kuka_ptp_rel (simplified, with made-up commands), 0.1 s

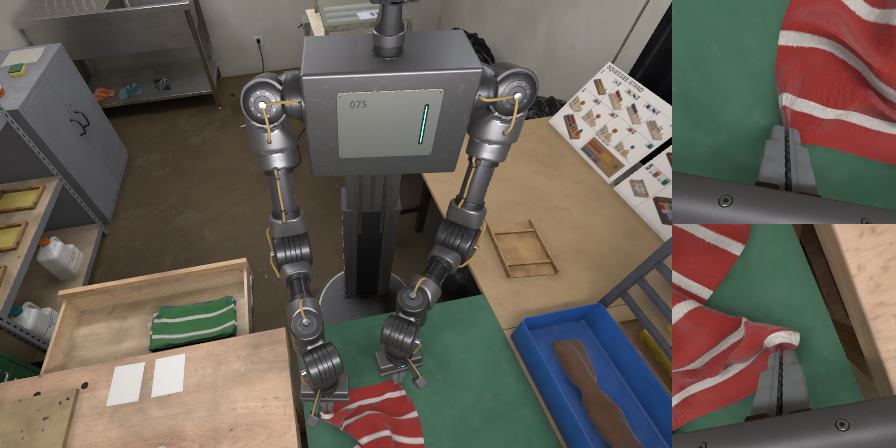R joints 22 -2 -12 76 -13 -89 27, 569 -158 892, 15 0 -99, -4 -100 0, 2. L joints 19 -6 -39 74 10 -87 42, 501 26 864, 17 4 -98, 23 -97 0, 2. Torso joints 944. Base. Camera 787 -103 1864, -63 -2 -77, 1 100 -4

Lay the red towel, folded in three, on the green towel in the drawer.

R: GRIP(0.0)
L: PTP_REL {A1 -0.05, A2 0.11, A3 -0.01, A4 0.34, A5 0.02, A6 -0.25, A7 -0.03}
L: GRIP(0.0)
